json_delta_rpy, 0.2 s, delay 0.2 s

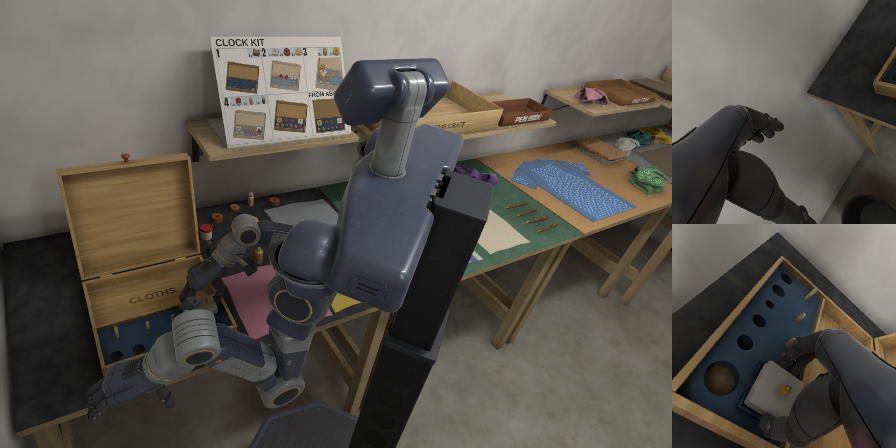R 414 14 51, 0 1 -100, 61 79 1, 48, tips 16 14 124, 24 77 125, 6 77 125, -10 43 56, -22 42 51. L 309 382 194, 0 0 -100, -91 -42 0, 96, tips 15 12 123, 21 -106 124, 4 -106 125, -13 -107 122, -28 -104 102. Base. Camera -90 742 996, 21 -78 -59, -92 -36 15

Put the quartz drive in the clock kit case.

{"right": {"position": {"x": 0.3, "y": 0.3, "z": 3.1}, "grip": 0.34}, "left": {"position": {"x": 0.4, "y": 0.1, "z": -0.2}}}
